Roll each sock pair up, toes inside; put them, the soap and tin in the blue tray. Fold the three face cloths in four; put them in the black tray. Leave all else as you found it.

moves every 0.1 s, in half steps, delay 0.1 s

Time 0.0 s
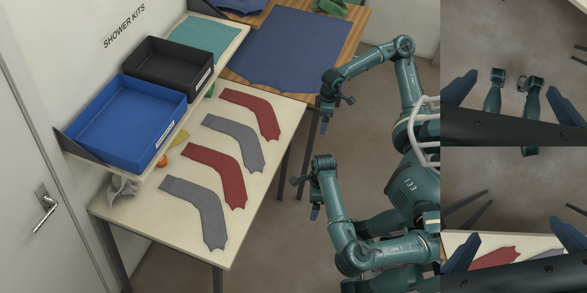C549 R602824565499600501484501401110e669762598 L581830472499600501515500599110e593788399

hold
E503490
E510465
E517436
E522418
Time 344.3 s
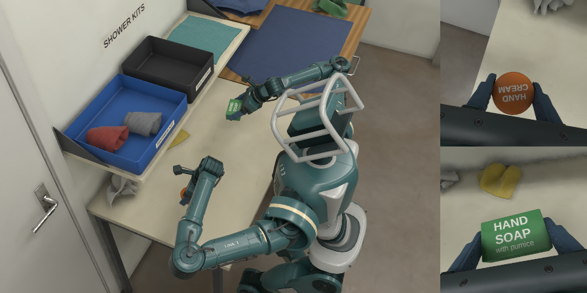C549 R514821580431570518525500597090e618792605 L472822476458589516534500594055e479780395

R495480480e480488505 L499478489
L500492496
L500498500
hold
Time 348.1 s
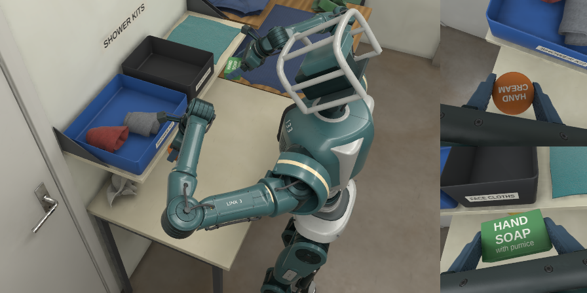C549 R512763574432571517524500597090e611738606 L466761476460591513531500595055e480727395

R489464485 L438462524499496498500
R487468486 L434474529499498498500
R485470487500498500500 L430488530499500498500
R483474488 L430504530499500498500
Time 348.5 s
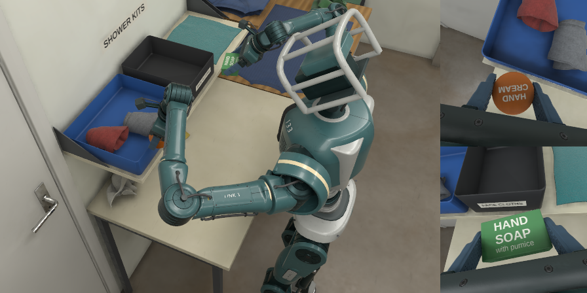C549 R509756571431571517524500597090e605735606 L452754481462592511529500596055e478724402

R483478488 L431512532
R483478488500498500500 L429514533499500498500e489502543
R483478488499498498500 L431518532e491500542
R478478486 L444534526
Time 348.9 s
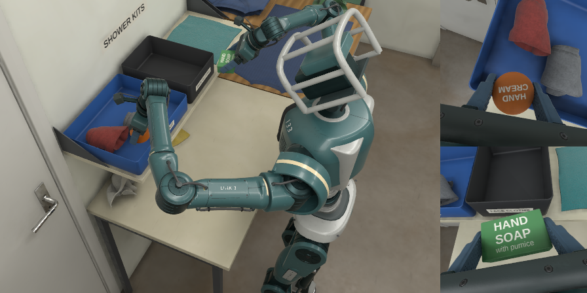C549 R506751568432571516522500597090e599732606 L437757488464593511529500596055e475725411

R472478482 L458554519500500500500
R468478479 L476568511
R468480479 L489572505
R475484483 L498562501
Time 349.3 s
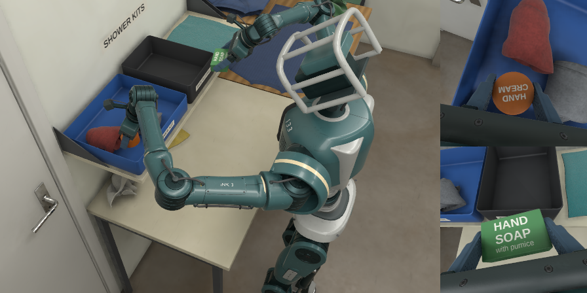C549 R500746564432572515522500597090e591728606 L429769492464593510529501596055e473729416

R483488488 L500544500
R493494494 L500522500
R497496499
hold
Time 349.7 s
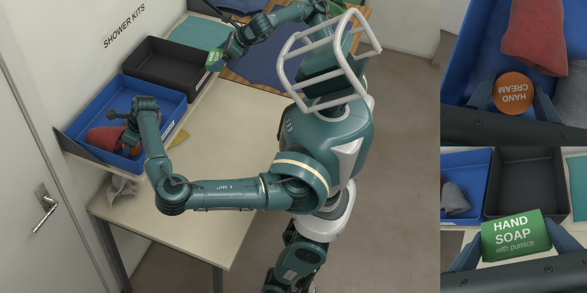C549 R496744562432572515522500597090e585726604 L429776492464593510529500596055e473733416

hold
L502500499
L502502499
L500506500
L500506500
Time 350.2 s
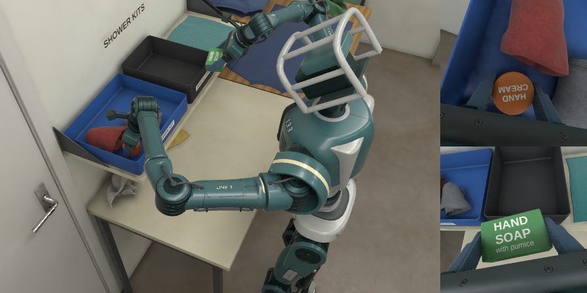C549 R496744562432572515522500598090e585726604 L429777492464593511529500596055e473733415

L501506502
L501506502
L500508500
L500508500
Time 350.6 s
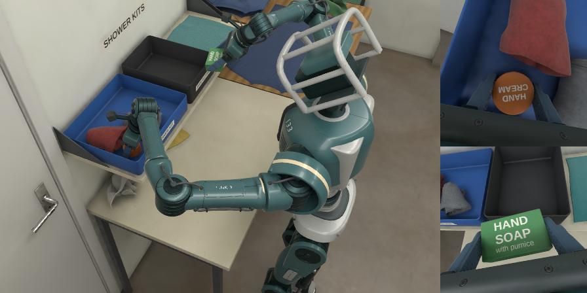C549 R496744562432572515522500598090e585726604 L429778492464593510529500596055e473734416

L500506500
L502508499
R500500500 L500510500
hold
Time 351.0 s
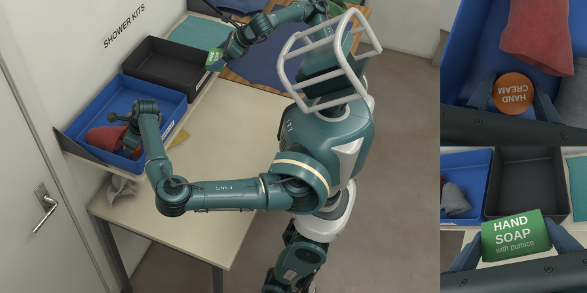C549 R496744562432572515522500598090e585726604 L429779492464593511529500596055e473735415

L500500500
hold
hold
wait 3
L500500500500500500517
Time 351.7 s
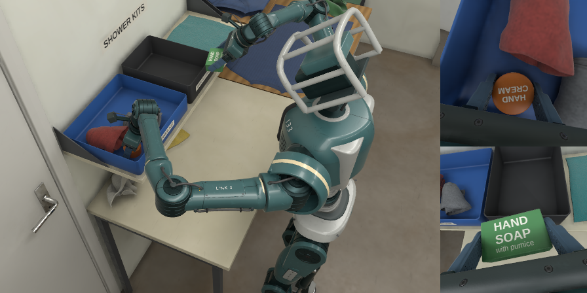C549 R496744562432572515522500597090e585726604 L429779492464593511529500596055e473735415

hold
hold
hold
hold
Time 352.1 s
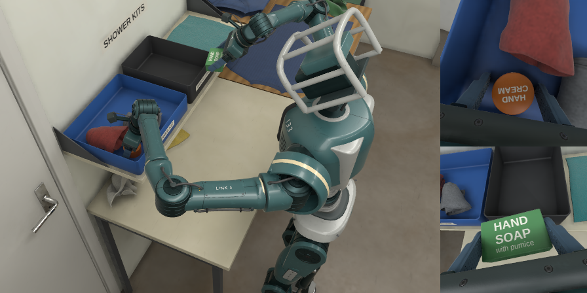C549 R496744562432572515522500597090e585726604 L429780492464593511529500596072e473735415

hold
R496500500 L499482498
R488500499 L501460497
R478500495 L505436496
R466502489 L509422491500498500500
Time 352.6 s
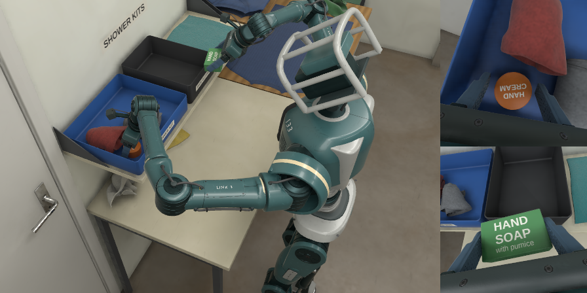C549 R495744562432572515522500598090e584725604 L429774492464593511529500596072e473733415

R447504481 L513422485501492497500
R427504472 L518430476500490496500
R417506468 L522448472498488496500
R415506469500500500500 L528464469498484496500
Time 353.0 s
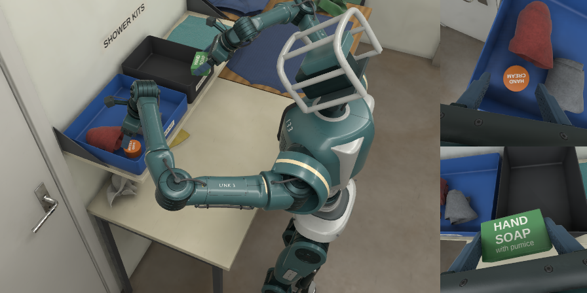C549 R484745558432572515522500597090e573724601 L432760489465593509525500597072e474726414

R417506473 L533478467499482494500
R417508474 L537488465500480491500
R417508474e437494459 L539496464500480491500
R416508475e439496455 L539496464498480492500
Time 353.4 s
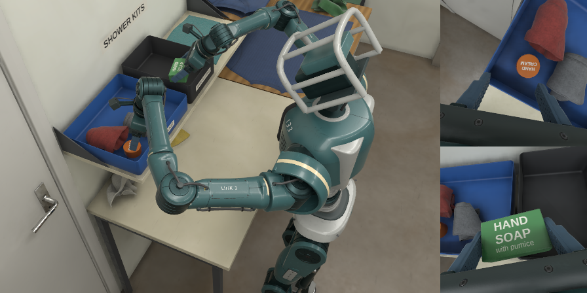C549 R464747552433572516522500597090e557723593 L440754481469595504510499599072e476724410

R416508475e440500453 L540496464498480492500
R416510475 L540498464500480491500
R414508476 L539498464500478491500e511488473
R414510476 L539498464498478490500e516478473
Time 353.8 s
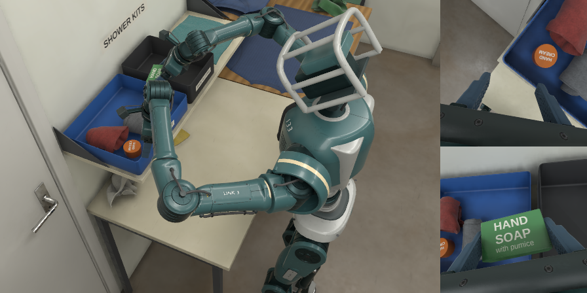C549 R446750546433572516522500597090e544723583 L449754473474597500496499600072e477723404

R417516477 L538496469500476491500e515480475
R421526482 L538496473500474491500e512486479
R427538485498502501500 L535498481502472490500e511482486
R433548489 L531498490502470490500e508484494
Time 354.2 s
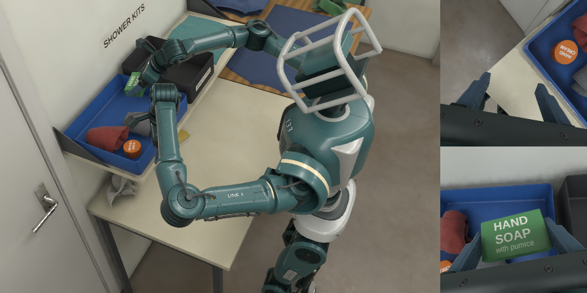C549 R429754542433572516522500597090e533726569 L457753467480598496477499597072e480720398

R438554494 L526498494502466490500e504492498
R443556496500502500500 L525498497502468490500e502496499
R454546497 L521498497503474492500
R468532497 L514498498502480495500
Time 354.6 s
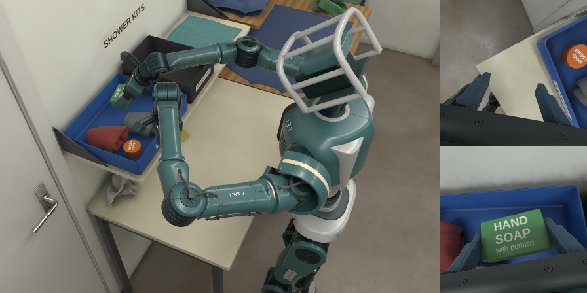C549 R416766541434573516524500597090e525733556 L462753466488599495456500590072e482717398

R482516500 L509498500
L504500503501498497500
L500500500
L499500498500500500500
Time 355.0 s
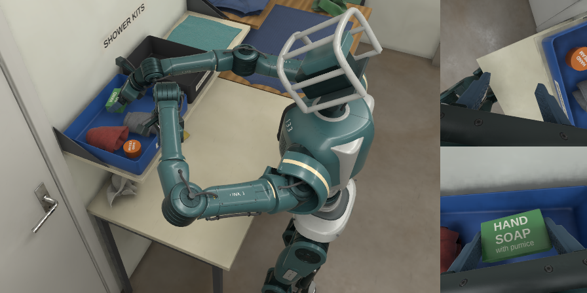C549 R413769540434573516524500597090e522735549 L464753466491599495450500586072e482717397

hold
hold
hold
R500498500
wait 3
R498504501
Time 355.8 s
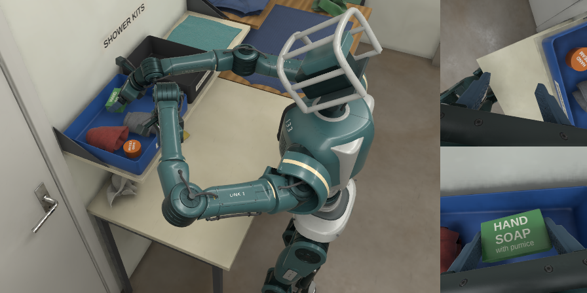C549 R413769540434573516524500597090e522735549 L464753466491599495450500586072e482717397

R497508499
R496516500
R496520500500502500500
R496522500
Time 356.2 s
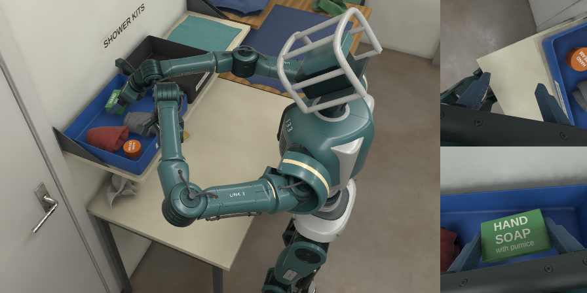C549 R413771540434573516524500597090e522736548 L464753466491599495450500586072e482717397

R496520500499502498500
R495516503
R496512500
hold
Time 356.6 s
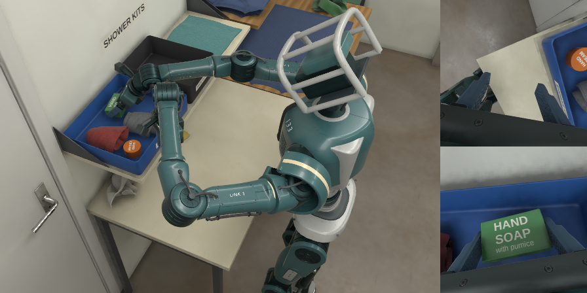C549 R411776541435574517525500597090e521739545 L464753466491599495450500586072e482717397

hold
hold
R501500502
R500504500
R500508500
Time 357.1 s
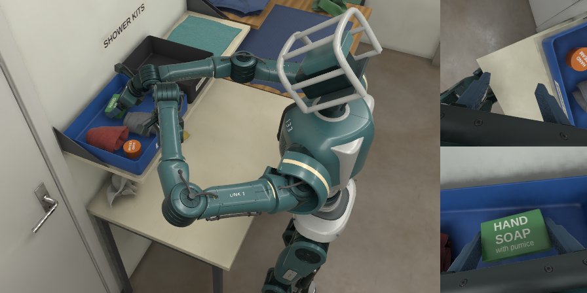C549 R411776541434574517525500597090e521739545 L464753466491599495450500586072e482717397

R500508500
R500508500
R500508500
R502508499
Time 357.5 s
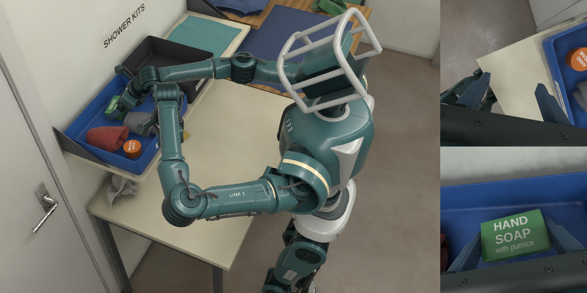C549 R411778541434574517525500597090e521740545 L464753466491599495450500586072e482717397

R502510499
R500500500
hold
hold
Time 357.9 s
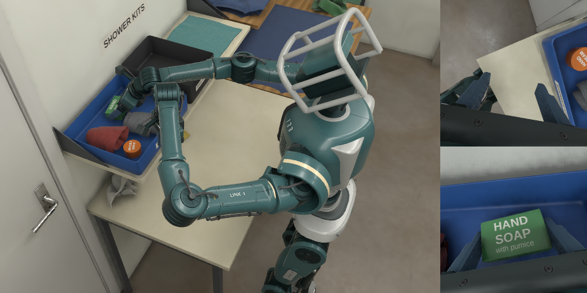C549 R411778541434573517525500597090e521740545 L464753466491599495450500586072e482717397

hold
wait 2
R500500500500500500516
hold
hold
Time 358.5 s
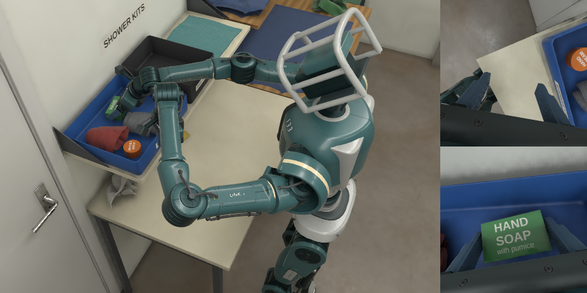C549 R411778540434573517525500597098e521740545 L464753466491599495450500586072e482717397

hold
hold
hold
R508482498 L503500507
R518460496 L507500515
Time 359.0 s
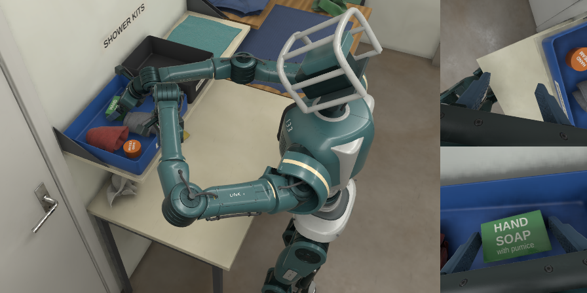C549 R411778541434574517525500597106e521740545 L464753466491599495450500586072e482717397

R531438496 L512500521
R545426497499500498500 L514500526
R555422501500498496500 L513500527501500497500
R557430504499496494500 L509500524
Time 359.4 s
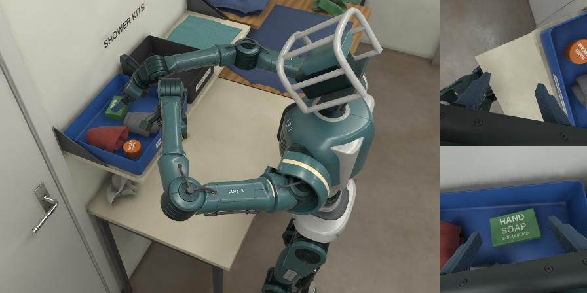C549 R419764540435574517525500597106e524733554 L466753470491599495450500586072e481716401

R537458505 L505500515
R513486500
R501500497
hold
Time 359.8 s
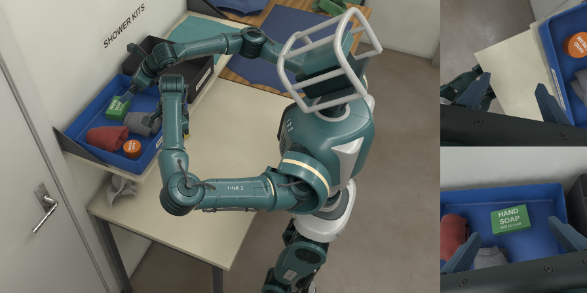C549 R425757540436575516524500597106e528728562 L467753473492600495450500586072e480716404

R505496502499498498460 L501500502500500500472
R532480507500494496460 L506500513
R562462515500488491460 L510500526502500499500
R583462523500482487460 L514500535
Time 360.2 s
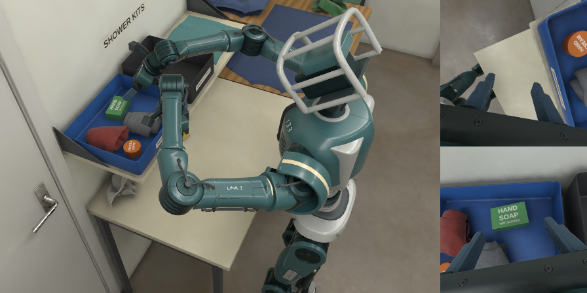C549 R428756540437576514522500598095e529727564 L467753474492600495450500586058e480716404

R590474528499476483460 L513500538501500497500
R591484530500474482467 L513500538
R592488532500472482500 L513502538
R595490533500470480500 L513502538502500499500
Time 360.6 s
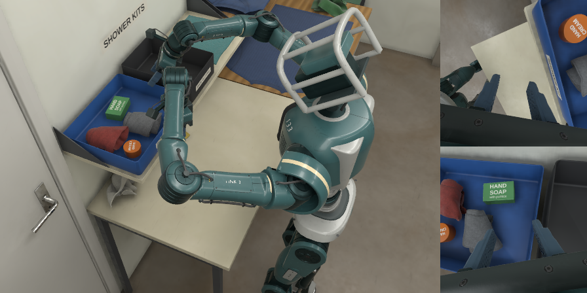C549 R448749547445583504504498600054e540724578 L470753483494600496450500586044e478715411

R595490533501470479500 L513502538e499490531
R592492532501470479500 L513500538501500497500
R587492530502470481500 L513500538501500497500
R576496531503470483500 L513502538
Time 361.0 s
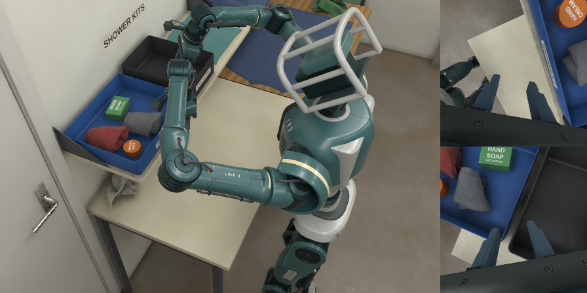C549 R468747553457590494482498598044e551724590 L473753491495600497450501586044e478713418

R566498529504470485500 L512504536502500499500
R558504526507468486500 L513504533
R551506525507468486500 L513504533502500499500
R545508525507468488500 L513502533
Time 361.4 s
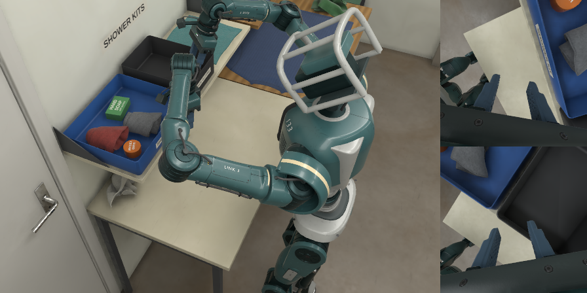C549 R481747559469594489460497592044e560725595 L476754498496600497450500586044e478713425

R540508525508468489500 L512502534501500497500
R541508523508468489500 L512504534
R540508525508468489500 L513504532
R540508525507468490500 L513504532502500499500
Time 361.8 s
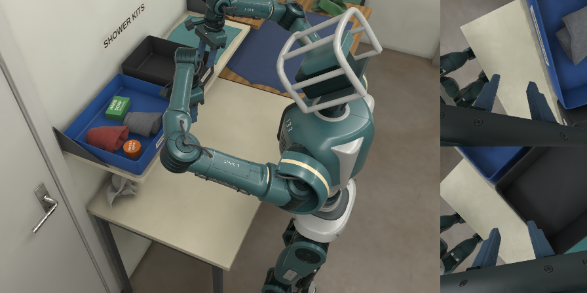C549 R490749564479597489440496580044e564726598 L479754506497600498450501586044e478713432

R540508523507470490500 L512504534
R540508523508470489500 L512504534
R538510524508468489500e523490507 L513504532
R535510523507468490500e527480505 L512504530502500499500
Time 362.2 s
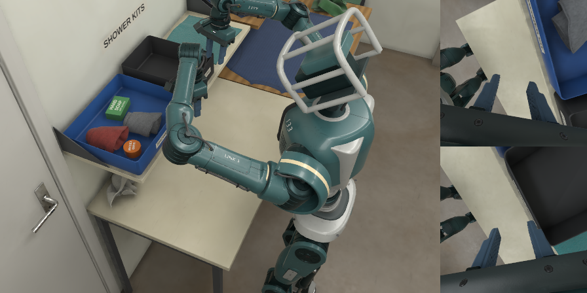C549 R499750570489599490423498563044e568727600 L481755513498600498450500586044e479713439

R532508522507468492500e527482505 L511504528
R527510520508468494500e522490505 L510504526
R523512520507468497500e518494505 L507506525
R517512518507466497500 L507506523501500497500
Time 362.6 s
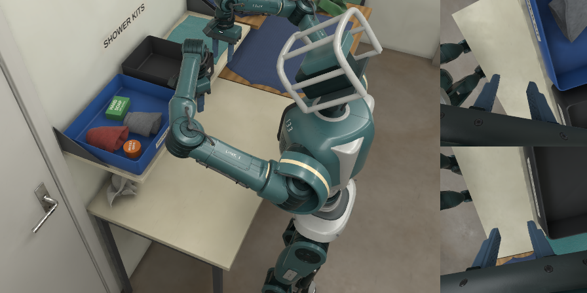C549 R505753574496600494410499543044e573724601 L483756519498600499450500586044e480713445

R515512517508466498500 L506506522
R513512518508466498500 L507506521
R513512518506468499500e512500503 L507506519
R512512516506468499500e519490502 L507504519
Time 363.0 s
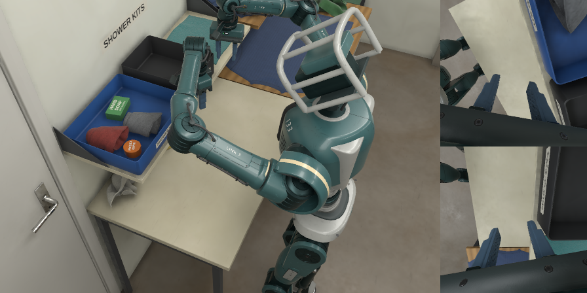C549 R508755578498600498402499519044e576725602 L485757523499600499450500586044e481714449

R512512516506468499500e517494503 L505506520
R512512516508466498500e512502503 L505506520
R512514516508468498500 L507506519e509496515
R511510515506474499500 L505504515502500499500
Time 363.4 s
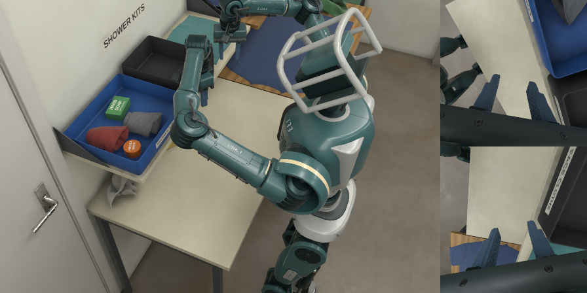C549 R511758582499600503400499494044e579724603 L486759528500600499450500586044e482714453

R507506510504482498500 L503502512
R503502505502490499500 L501502506
hold
R500500500
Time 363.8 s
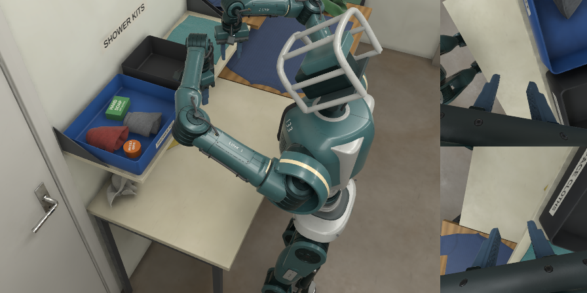C549 R512759584499600506401500483044e581725604 L487759530500600500450500586044e484714455

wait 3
B500499500
B500496500
B500492500
B500487500
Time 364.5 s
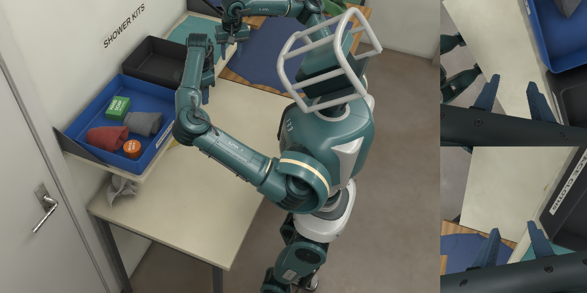C549 R513759584499600506401500483044e581725604 L487759530500600500450500586044e484714456

B500483499
B500479499
B500476500
B500473500
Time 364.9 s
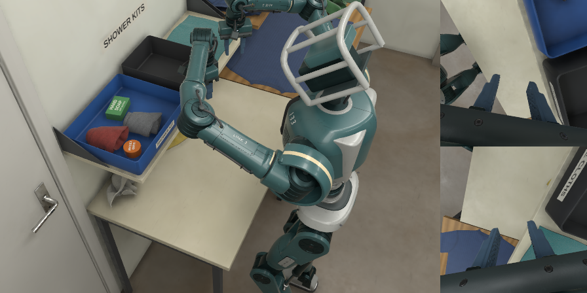C549 R515759590499600506401500483044e584725610 L490759536500600500450500586044e487714462

B500469499
B500466499
B500465499
B500464499
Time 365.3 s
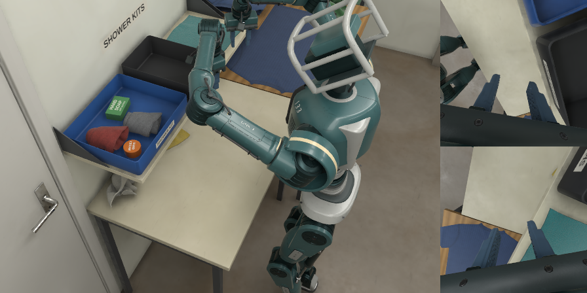C549 R522759604499600506401500483044e590725622 L496759550500600500450500587044e492714474

B500462499
B500461500
B500461500
B500462499
